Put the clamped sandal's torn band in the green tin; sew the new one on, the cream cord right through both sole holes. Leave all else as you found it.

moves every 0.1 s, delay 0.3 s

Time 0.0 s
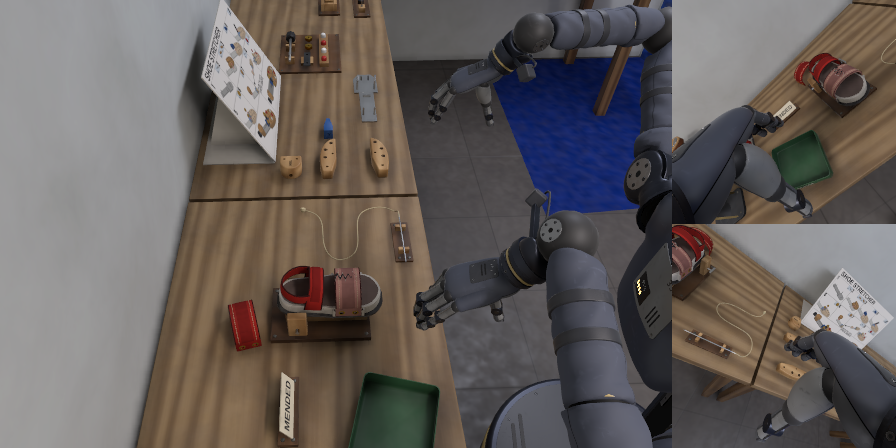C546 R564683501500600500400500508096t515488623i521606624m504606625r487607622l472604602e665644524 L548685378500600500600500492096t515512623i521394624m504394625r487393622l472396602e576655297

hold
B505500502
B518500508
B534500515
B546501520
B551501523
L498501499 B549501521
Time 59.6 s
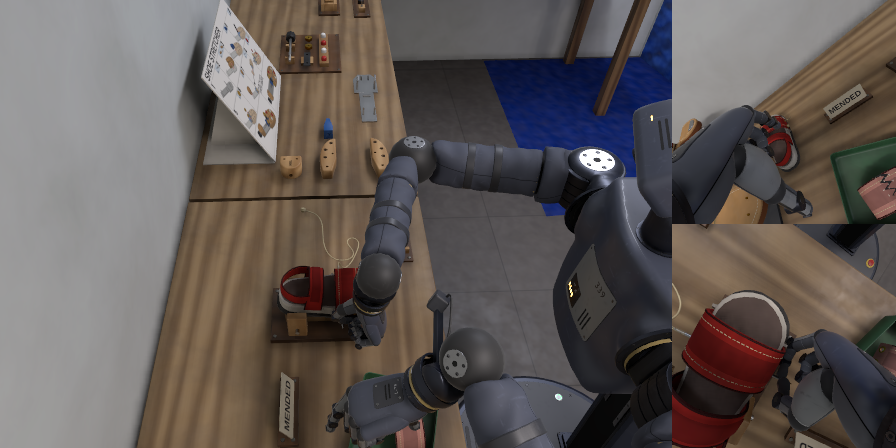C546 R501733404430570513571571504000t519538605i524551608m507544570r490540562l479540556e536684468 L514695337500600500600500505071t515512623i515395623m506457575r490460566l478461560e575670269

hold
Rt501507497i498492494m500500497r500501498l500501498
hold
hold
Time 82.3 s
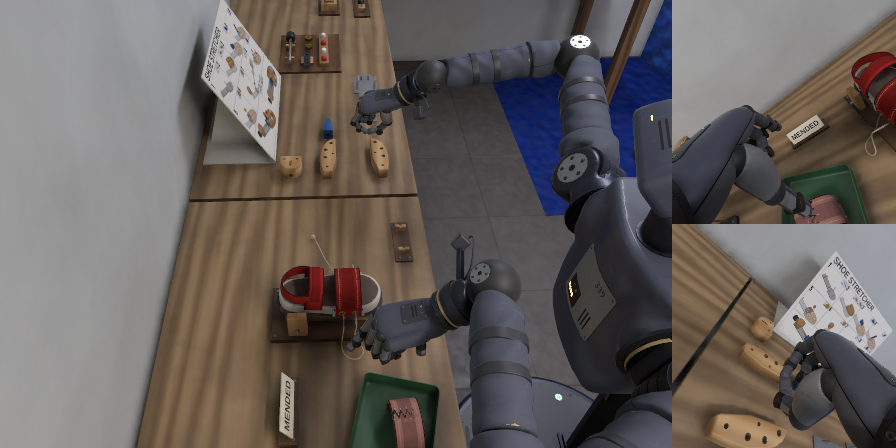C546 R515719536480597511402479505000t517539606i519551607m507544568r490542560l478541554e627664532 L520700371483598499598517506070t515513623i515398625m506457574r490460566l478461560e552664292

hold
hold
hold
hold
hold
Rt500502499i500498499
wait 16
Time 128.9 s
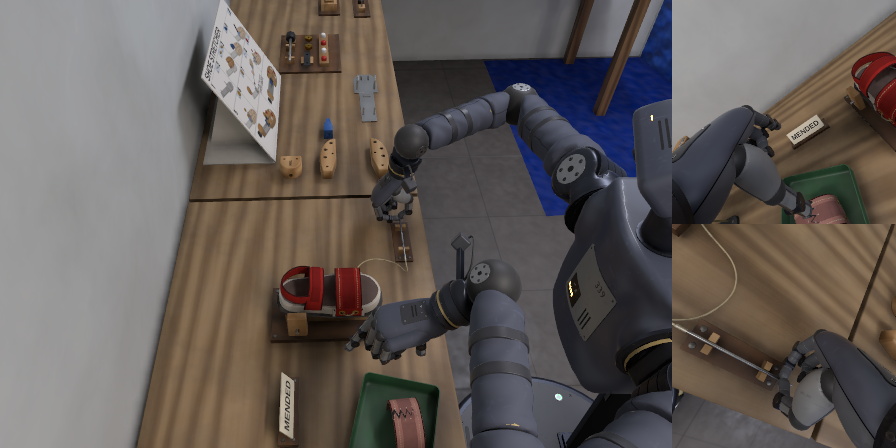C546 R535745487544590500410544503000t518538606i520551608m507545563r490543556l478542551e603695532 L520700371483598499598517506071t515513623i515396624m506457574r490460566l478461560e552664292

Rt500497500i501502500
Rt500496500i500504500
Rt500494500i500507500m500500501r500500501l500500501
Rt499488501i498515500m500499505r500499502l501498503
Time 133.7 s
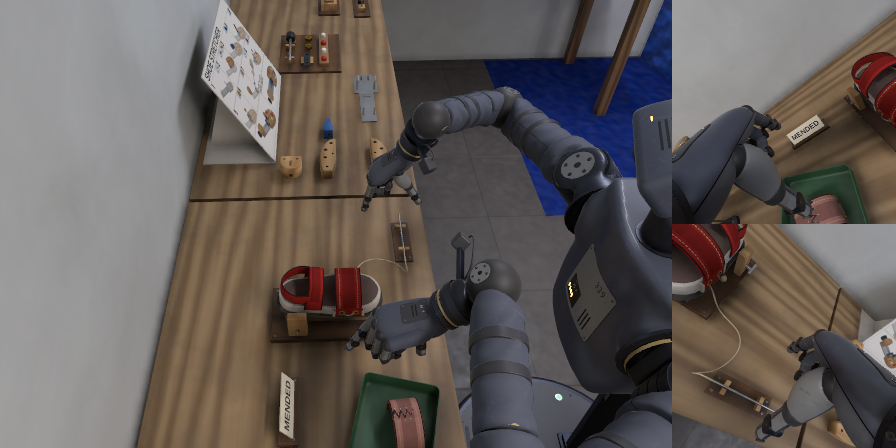C546 R527720474519598501402519498072t515488623i515605624m506544574r490540566l478539560e594695530 L520700371482598499598518506071t515513623i515396624m506457574r490460566l478461560e552664292

R497493494
R499498499500500501500
R500501500
hold
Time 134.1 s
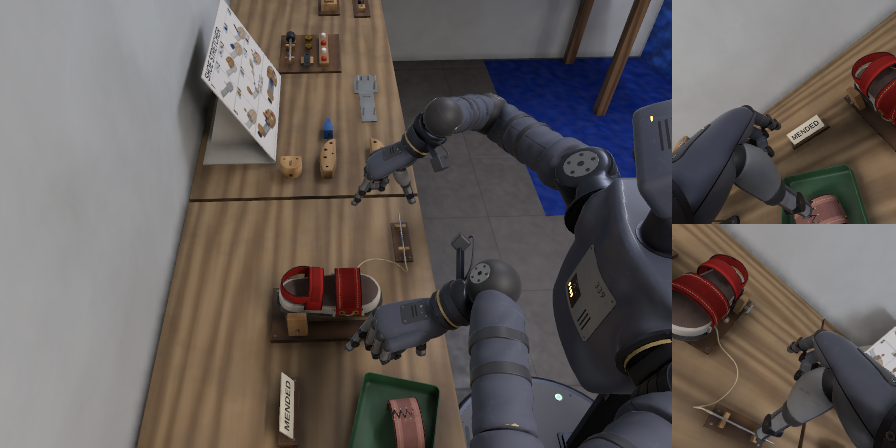C546 R522708464500600501400500494072t515488623i515606624m506544574r490540566l478539560e585697526 L520700371483598499598518506071t515513623i515396624m506457574r490460566l478461560e552664292

hold
hold
hold
hold
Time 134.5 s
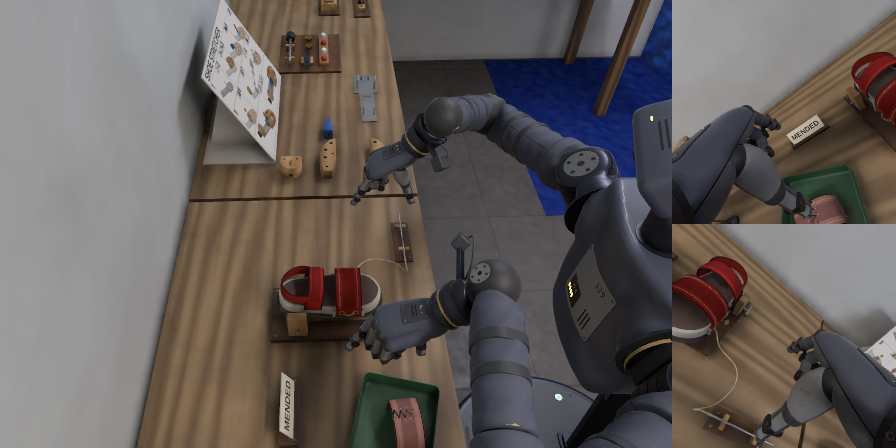C546 R522708464500600501400500494072t515488623i515606624m506544574r490540566l478539560e584697526 L520700371483598499598518506071t515513623i515396624m506457574r490460566l478461560e552664292

hold
hold
hold
hold
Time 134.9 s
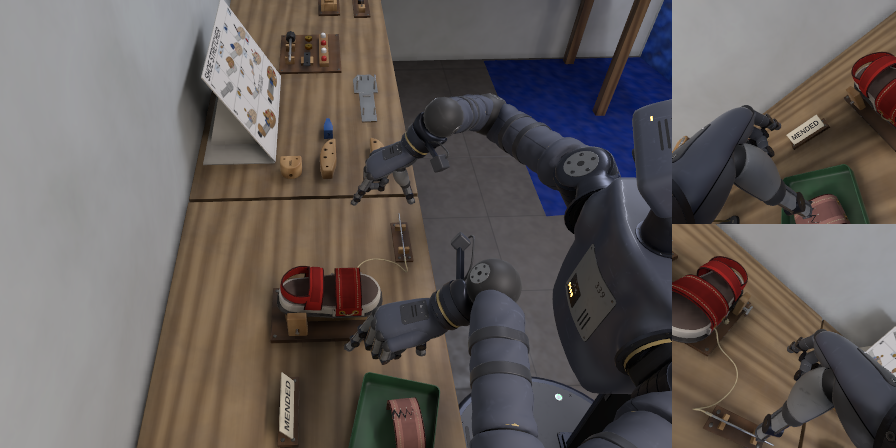C546 R522708464500600501400500494072t515488623i515606624m506544574r490540566l478539560e584697526 L520700371483598499598517506071t515513623i515396624m506457574r490460566l478461560e552664292

hold
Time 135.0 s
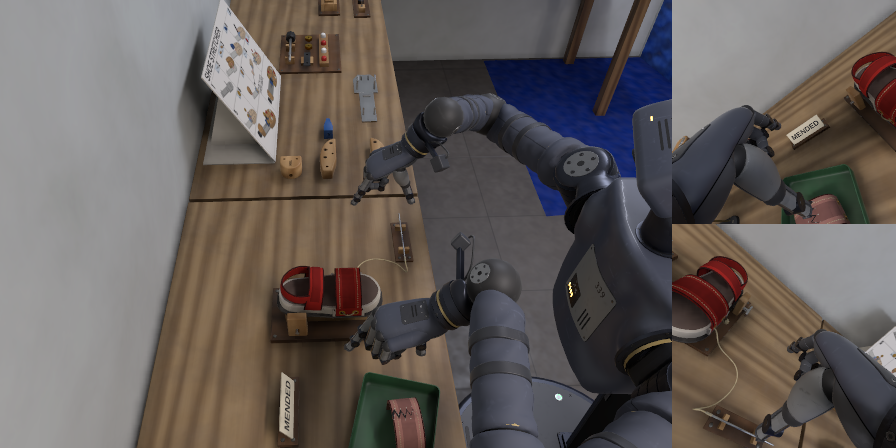C546 R522708464500600501400500494072t515488623i515606624m506544574r490540566l478539560e584697526 L520700371483598499598517506071t515513623i515396624m506457574r490460566l478461560e552664292

hold
hold
hold
hold
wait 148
done
